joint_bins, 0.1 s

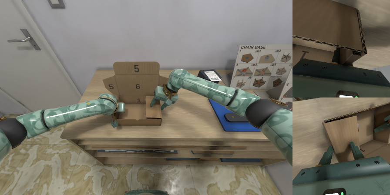R joints 74 27 -76 84 105 -85 78, 533 -60 84, 0 37 -93, 2 93 37, 55. L joints 64 38 -81 101 56 -84 95, 550 169 27, 49 0 -87, -2 100 0, 9. Torso joints 291. Base. Head 0 48. Camera 163 1 565, 67 0 -74, 0 -100 0

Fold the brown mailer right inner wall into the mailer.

128 128 128 128 128 128 128 127 128 128 128 128 128 128 128 0 128 128 128 128 128 128
